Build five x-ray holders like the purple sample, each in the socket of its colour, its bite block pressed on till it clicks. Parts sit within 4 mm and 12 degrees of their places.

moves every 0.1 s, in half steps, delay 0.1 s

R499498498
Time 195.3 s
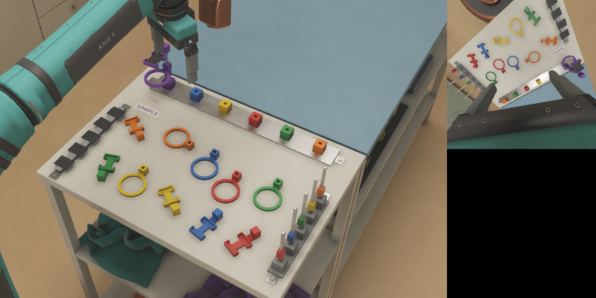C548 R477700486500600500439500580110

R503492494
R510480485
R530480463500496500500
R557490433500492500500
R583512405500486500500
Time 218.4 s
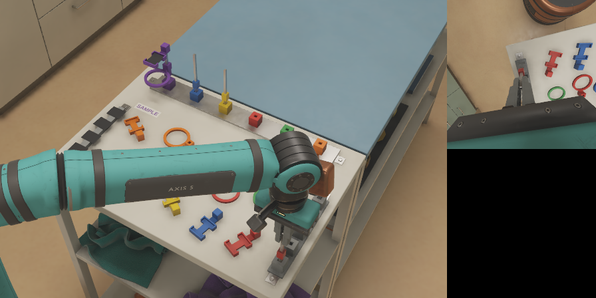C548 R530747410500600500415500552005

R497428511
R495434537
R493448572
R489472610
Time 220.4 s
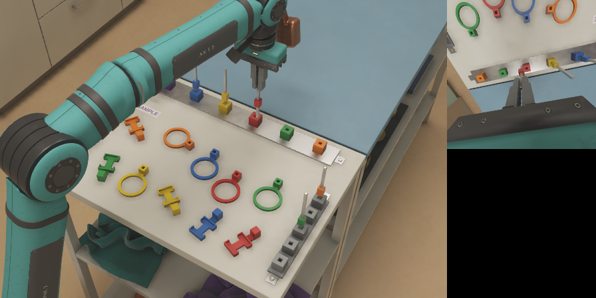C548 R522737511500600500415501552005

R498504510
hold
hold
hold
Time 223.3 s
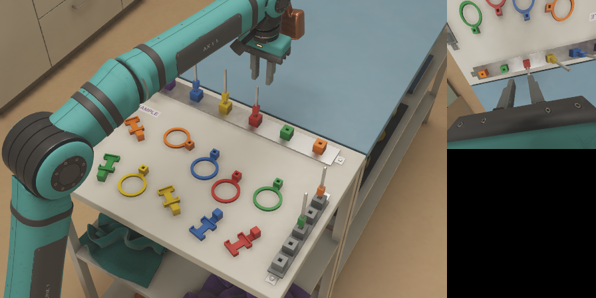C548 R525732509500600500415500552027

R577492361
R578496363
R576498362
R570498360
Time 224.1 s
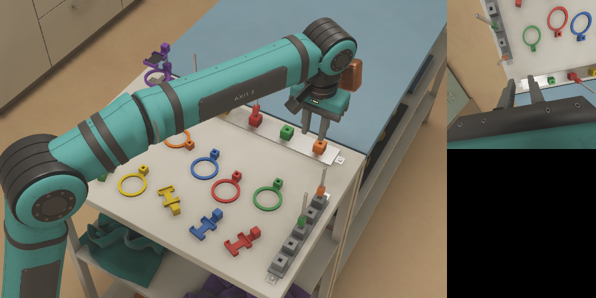C548 R550730461500600501415499552027

R461504360
R453522387
R458544418
R474568452
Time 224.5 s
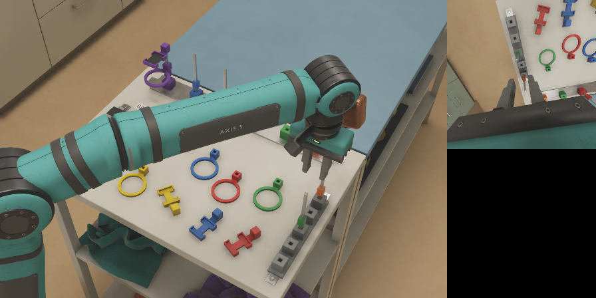C548 R545732434500600501415500552027

R486576478
R494568494
R496552500
R496530500
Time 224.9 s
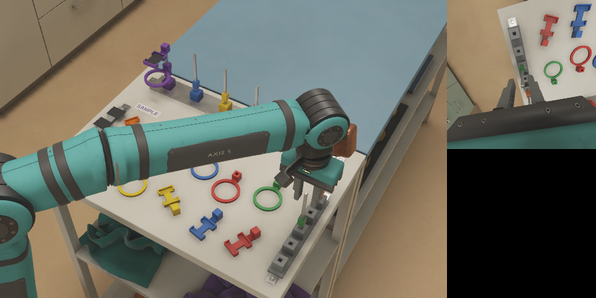C548 R543745430500600500415500552027

hold
R497500499
hold
hold
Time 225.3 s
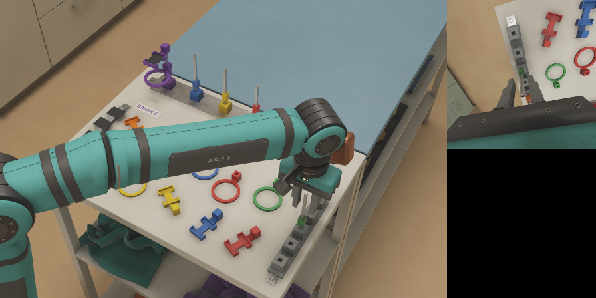C548 R543748430500600500415500552027

hold
hold
R496496502
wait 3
R497498499500500500473
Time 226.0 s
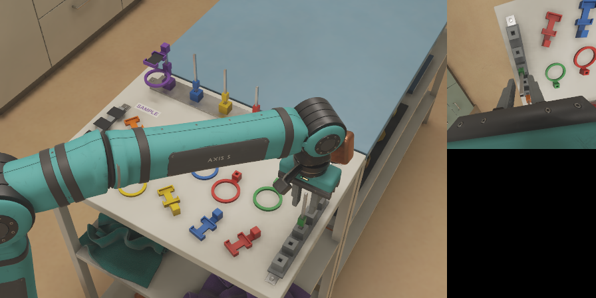C548 R543748430500600500415500552027

R496498500
hold
R496494500
R497482499
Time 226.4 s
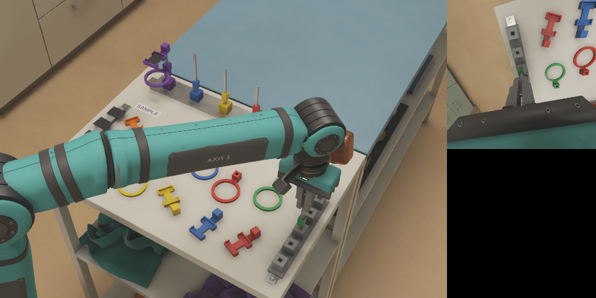C548 R542748430500600500415500552005

R498464501
R498436501
R497418504
R496422522
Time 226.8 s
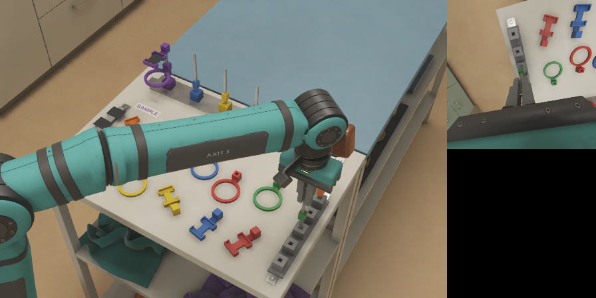C548 R542741430500600500415500552005

R496440548
R495468589
R496486623
R494500646
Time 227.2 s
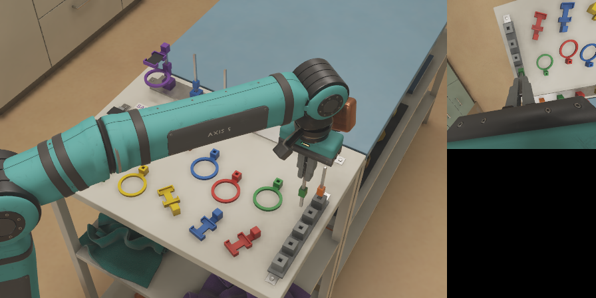C548 R542732440500600500415500552005

R495506655
R493508656
R493510656
R494512653
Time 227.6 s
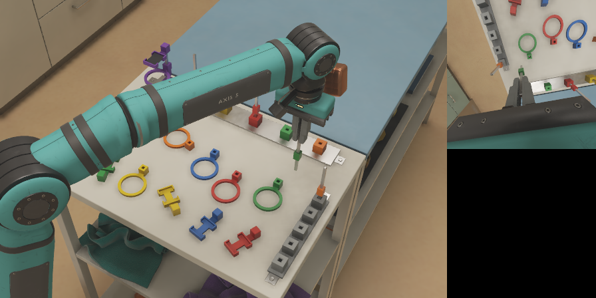C548 R542733467500600499415500552005

R495512652
R495514643
R494518628
R494520594
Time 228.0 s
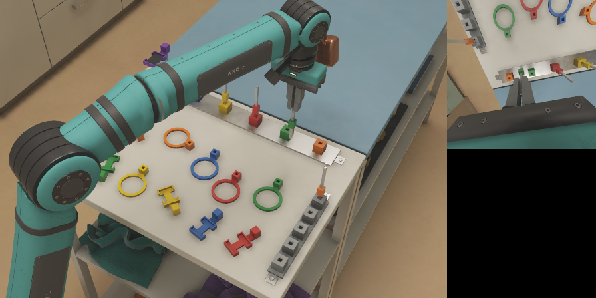C548 R541736496500600500415500552005

R496520561
R499512528
hold
hold
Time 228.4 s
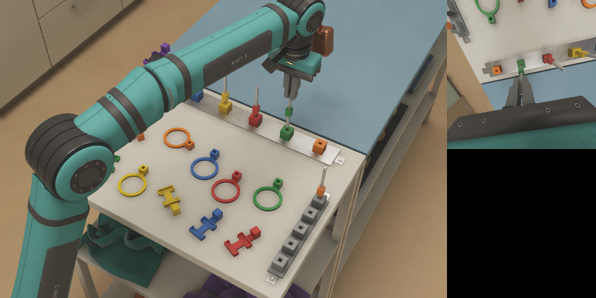C548 R540739504500600500415500552005

hold
R499498498
hold
R499500498
R500498496
R500498496
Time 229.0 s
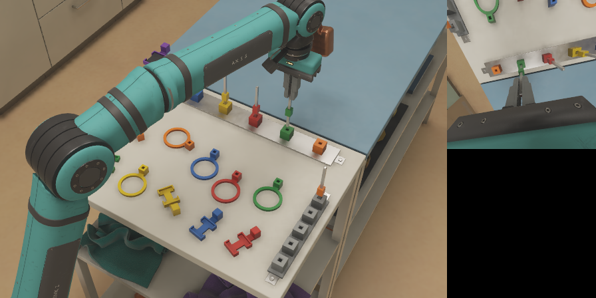C548 R541739504500600500415500552005

hold
hold
R497502499
R497506499
R497512499
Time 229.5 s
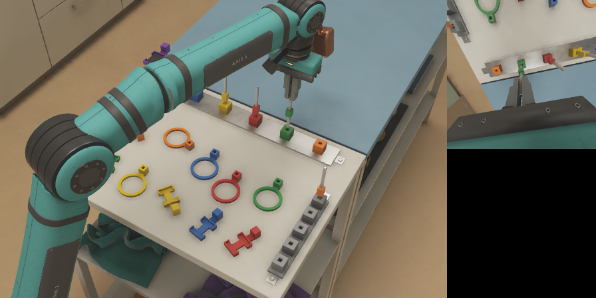C548 R541739503500600500415500552005

R499516498
R499522498
R499528498
R499530498
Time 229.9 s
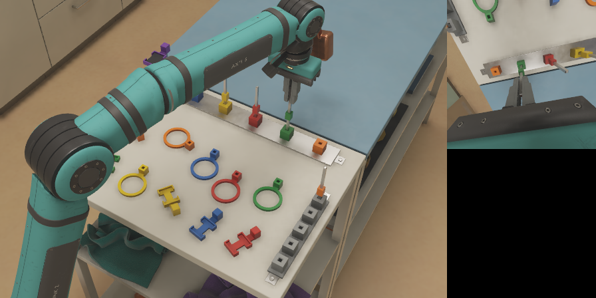C548 R541742504500600500415500552005

R499528498
R499518498
hold
hold
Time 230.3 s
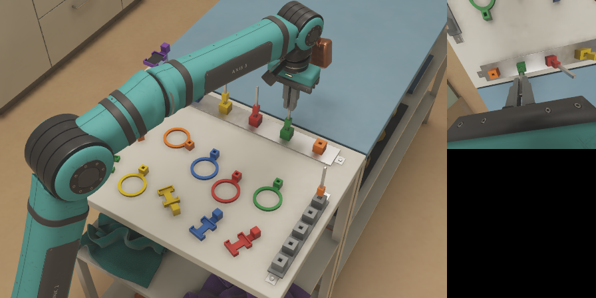C548 R541748503500600500415500552005

R499500498500500500522
hold
R499498498
hold
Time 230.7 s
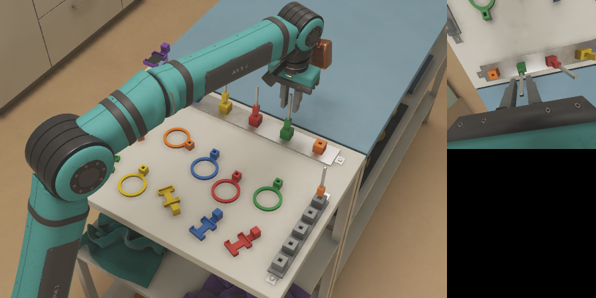C548 R541748503500600500415500552027

R497492499
R497480499
R497460499
R499426498
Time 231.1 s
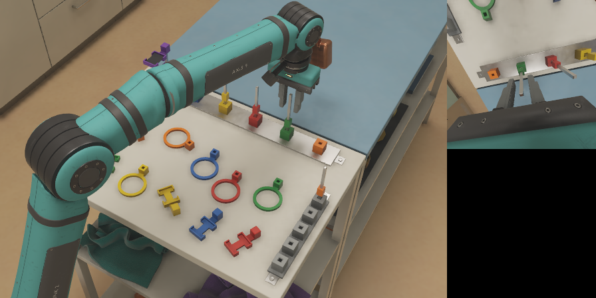C548 R541747504500600500415500552027

R499402498
R503400494
R509418484
R530456459
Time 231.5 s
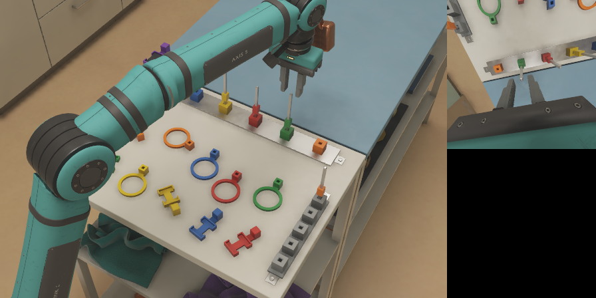C548 R541733503500600500415500552027

R553486433
R576518405
R588536389
R589548378
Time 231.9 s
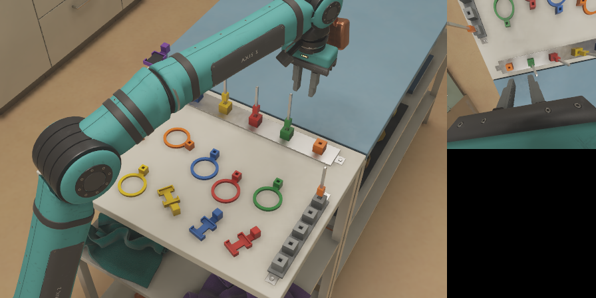C548 R549729494500600500415500552027

R577550372
R550550369
R519546370
R478542378
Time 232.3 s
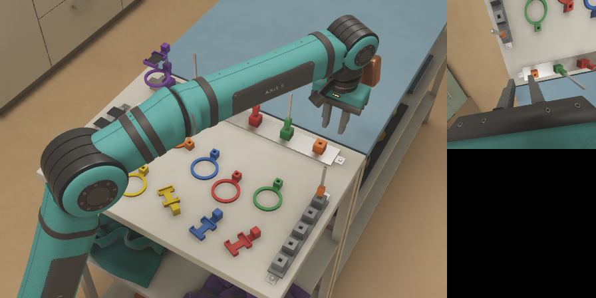C548 R563738472499600500415499552027

R449538393
R447534422
R460528451
R481520478
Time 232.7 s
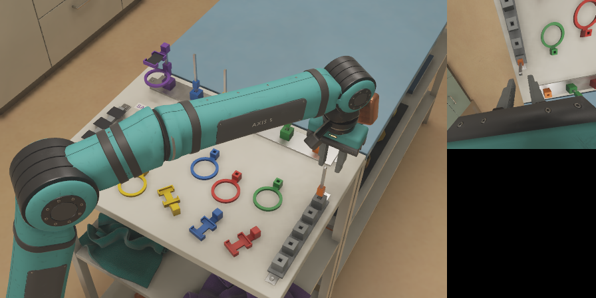C548 R557745453500600500415500552027

R492510493
hold
hold
hold
hold
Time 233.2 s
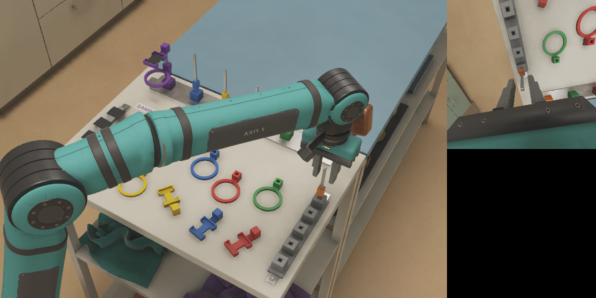C548 R555748450500600500415500552027

R496496502
hold
R496494502
hold
R497496499
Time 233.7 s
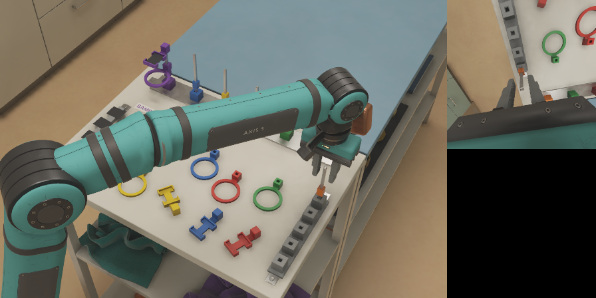C548 R555748451500600500415500552027

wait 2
R497498499500502500473
R496496500
hold
R496494500
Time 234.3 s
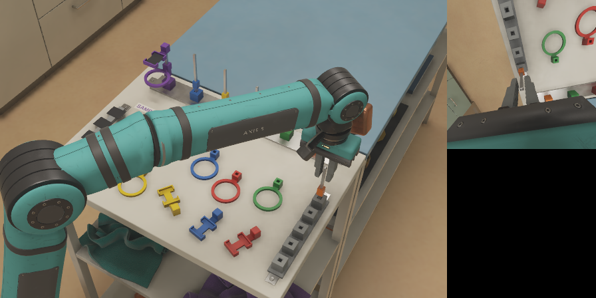C548 R555748450500600500415500553005

R497482499
R497466499
R497440499
R496422502
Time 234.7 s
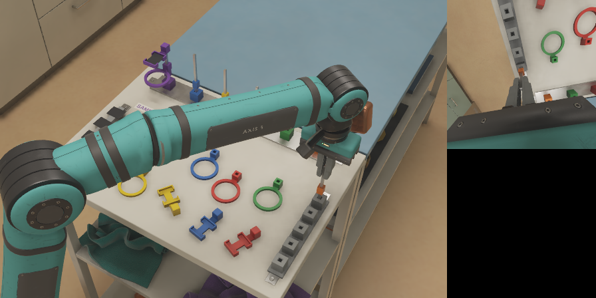C548 R555746450500600500415500553005

R500424516
R502440538
R508468575
R513490609500498500500
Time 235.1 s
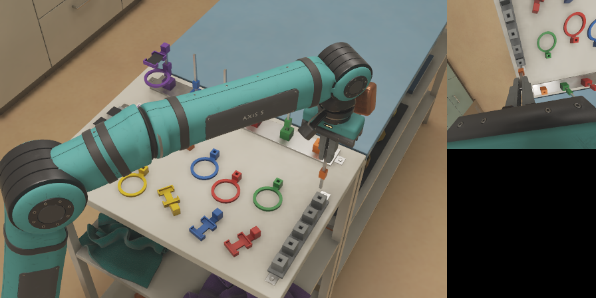C548 R555733453500600500415500553005

R515506633
R514514640
R513520634
R511524619
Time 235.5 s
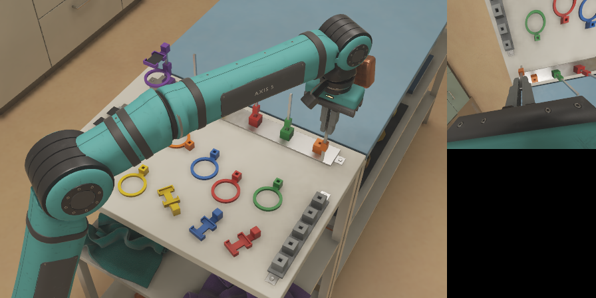C548 R558733473500600499415500552005

R508526587
R504522554
R500512525
hold
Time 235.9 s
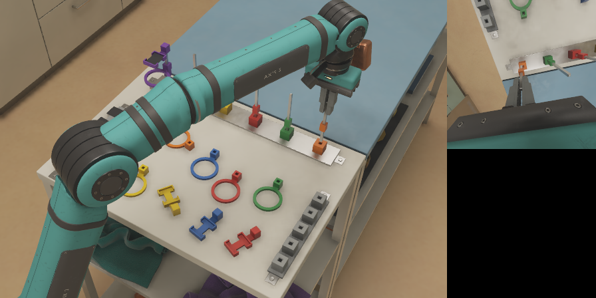C548 R559738491500600500415500552005

hold
R499498498
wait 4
R498498496
hold
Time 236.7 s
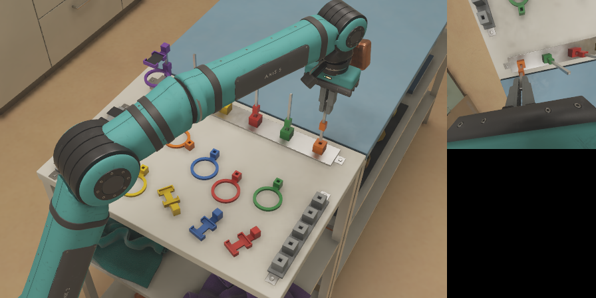C548 R560739492500600500415500552005

hold
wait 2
R500500500
R500506500
R497512499
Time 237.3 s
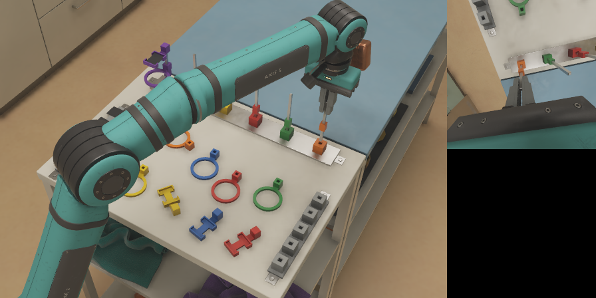C548 R560739492500600500415500552005

R497518499
R497522499
R497528499
R497530499
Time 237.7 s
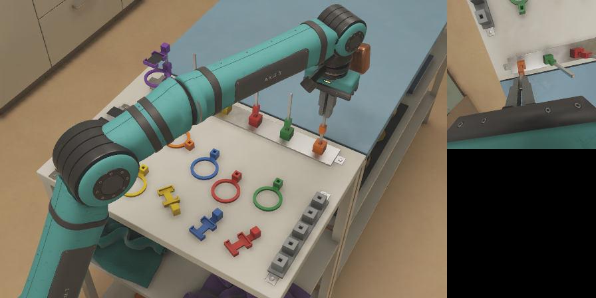C548 R560742492500600500415500552005

R497528499
R499518498
hold
hold
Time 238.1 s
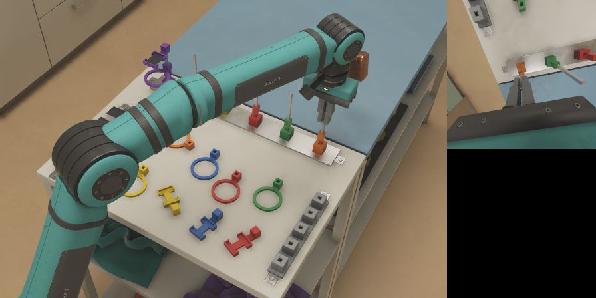C548 R560748492500600500415500552005

hold
R497498499499500498522
hold
hold
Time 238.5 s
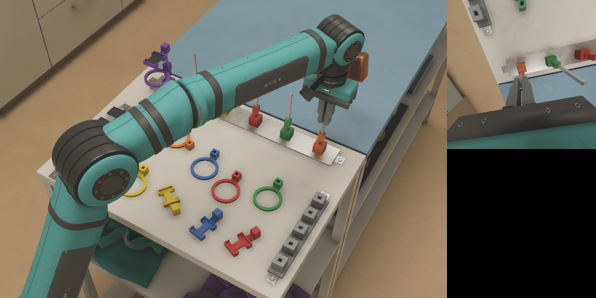C548 R560748492500600500415500552026

hold
R499486498
R499470498
R499444498
